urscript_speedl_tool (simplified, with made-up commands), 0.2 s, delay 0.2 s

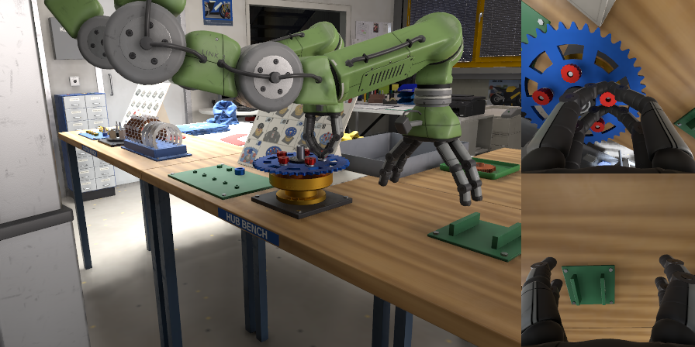R 293 222 730, 0 100 0, -60 0 80, 126, tips 19 -81 143, 18 80 143, -18 81 143, -18 -81 143. L 145 205 1008, 0 100 0, 95 0 -32, 0, tips 19 4 146, 18 -6 147, -18 -3 146, -18 5 146. Base. Camera 1183, -1 25 97, 100 3 0

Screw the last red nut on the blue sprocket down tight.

right: speedl(in_tool([0.000, 0.000, 0.000, 0.00, 0.00, 0.00]), a=5)
right: rq_move(0)
right: set_thumb([0.000, 0.000, 0.000])
right: set_index([0.000, 0.000, 0.000])
right: set_middle([0.000, 0.000, 0.000])
right: set_ring([0.000, 0.000, 0.000])
left: speedl(in_tool([0.000, 0.000, 0.000, 0.00, 0.00, 0.00]), a=5)
left: rq_move(237)
left: set_thumb([0.002, 0.020, 0.005])
left: set_index([0.000, -0.028, 0.010])
left: set_middle([0.000, -0.034, 0.016])
left: set_ring([0.000, 0.034, 0.013])
set_base([0.000, 0.000, 0.00])
